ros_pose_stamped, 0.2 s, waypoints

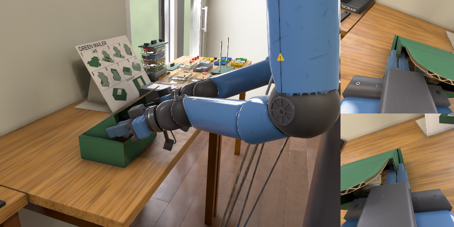R 455 -96 100, 93 -2 -38, -5 -99 -9, 6. L 457 90 102, 93 2 -38, 6 -99 9, 6. Base. Camera 46 723 439, 33 -87 -36, -93 -36 0
right_pose: {position: {x: 0.4553, y: -0.0957, z: 0.1000}, orientation: {x: -0.828, y: 0.047, z: -0.559, w: 0.020}}
right_gripper: {position: 0.0063}
left_pose: {position: {x: 0.4567, y: 0.0904, z: 0.1017}, orientation: {x: 0.829, y: 0.050, z: 0.557, w: 0.019}}
left_gripper: {position: 0.0062}
base: {forward: 0.0000, left: 0.0000, turn_left: 0.000}

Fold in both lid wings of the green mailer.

right_pose: {position: {x: 0.4554, y: -0.0957, z: 0.1008}, orientation: {x: -0.828, y: 0.049, z: -0.558, w: 0.023}}
right_gripper: {position: 0.0223}
left_pose: {position: {x: 0.4568, y: 0.0914, z: 0.1004}, orientation: {x: 0.829, y: 0.050, z: 0.557, w: 0.019}}
left_gripper: {position: 0.0222}
base: {forward: -0.0002, left: 0.0000, turn_left: 0.000}
